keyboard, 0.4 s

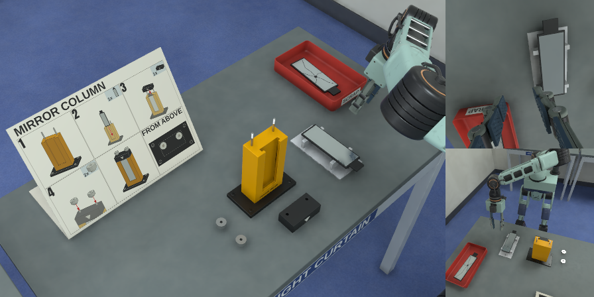R 353 971 1009, -18 96 19, -69 1 -73, 44. Base. Camera 1128, 0 75 66, 100 0 0

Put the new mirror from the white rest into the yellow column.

> a7 f36 s86 k1 e5 l1
